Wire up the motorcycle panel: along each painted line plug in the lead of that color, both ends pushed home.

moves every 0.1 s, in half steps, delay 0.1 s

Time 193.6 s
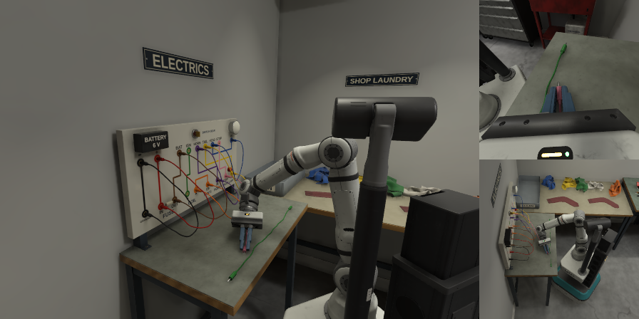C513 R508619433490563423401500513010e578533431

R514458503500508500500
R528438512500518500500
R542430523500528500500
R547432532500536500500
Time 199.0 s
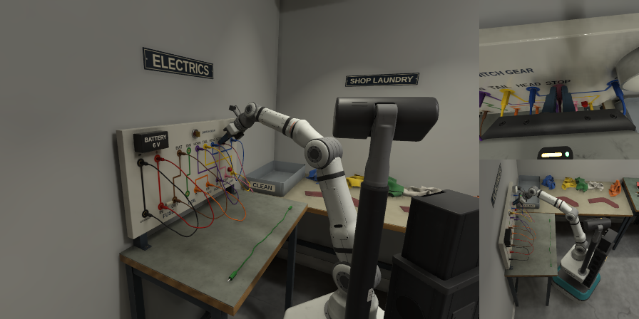C513 R481546541434565538550500587010e573538449

R500502500
R502500498
R514484492
R520466483500498500500
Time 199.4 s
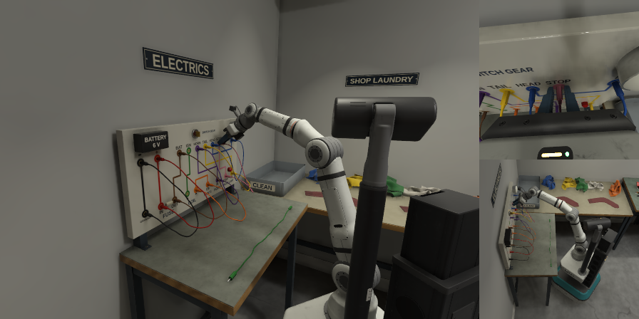C513 R482546541433564538550500587020e574537447

R510440467500488500500
R497426451500478500500
R498440426500470502500
R509464402500468502500
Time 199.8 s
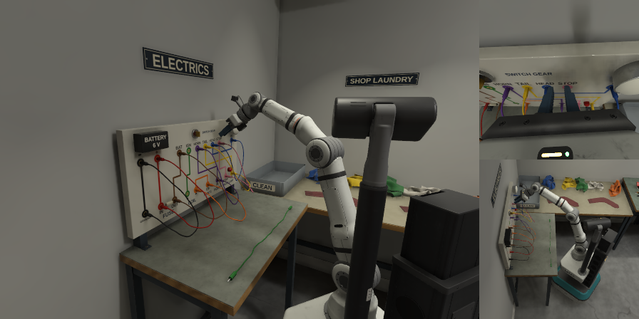C513 R482533531428564529537500593020e575537447

R520482388502468502500
R524498388500468500500
R525512391500468500500
R525520393500470500500
